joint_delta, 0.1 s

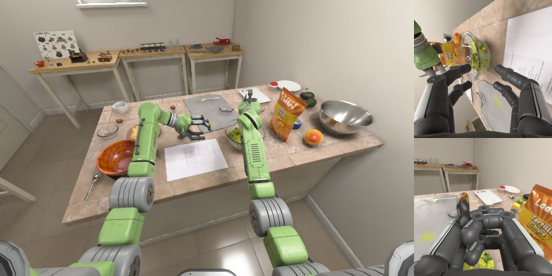R joints -5 9 52 59 -10 -56 118, 792 -212 220, 94 -23 -25, -19 -97 15, 0, tips 20 24 117, 18 -13 80, -18 -13 82, -18 18 114. L joints 2 21 57 31 93 -112 -32, 659 9 149, 18 -83 -53, -11 52 -85, 42, tips 19 29 147, 18 -29 147, -18 -29 147, -18 29 147. Torso joints 703. Base. Head 0 45. Camera 116 -2 643, 71 0 -71, 0 -100 0

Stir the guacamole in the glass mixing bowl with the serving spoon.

R474537520493440400604500t499509490i500497504m500493498r500506488 L500497503502501499502499t500499500i500500500m500500500r500500500 B500500500
